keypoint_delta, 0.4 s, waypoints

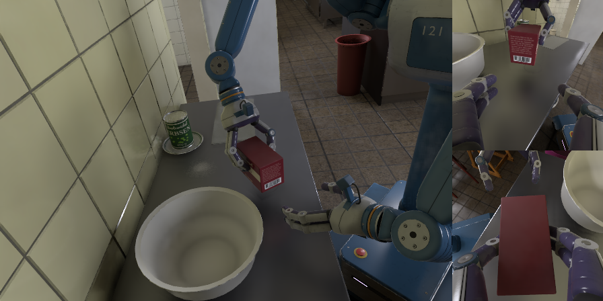R 7 445 583, 25 83 -50, -89 0 -45, 60, tips 0 -42 145, 12 35 146, -12 35 147. L 104 479 462, -55 36 76, 81 0 59, 100, tips 0 59 145, 12 -58 147, -12 -58 147. Camera 1335, -9 57 82, 99 15 0

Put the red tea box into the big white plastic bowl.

R494433471459499465474500512t500509499i500493499m500493499 L500500500504500502496500497t500501500i500500500m500500500
